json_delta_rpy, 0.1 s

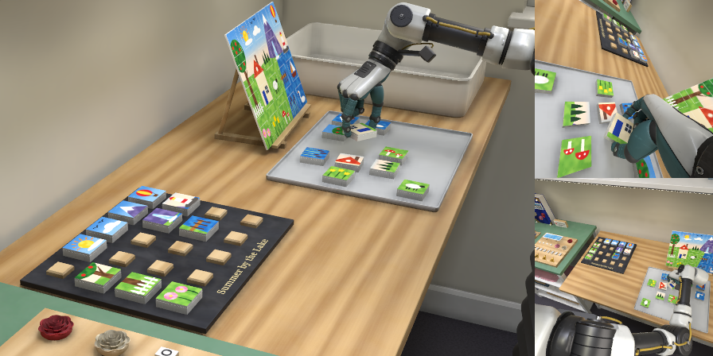R 471 -441 68, -1 0 -100, 73 68 -1, 29, tips 15 17 124, 15 77 126, 6 45 63, -10 43 56, -22 41 52. Base. Camera 371 1171 686, 16 -89 -42, -98 -19 3

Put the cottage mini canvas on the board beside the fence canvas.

{"arm": {"position": {"x": 19.9, "y": 19.7, "z": -0.4}, "rotation": {"roll": 0.0, "pitch": 0.0, "yaw": -5.0}, "grip": 0.15}}
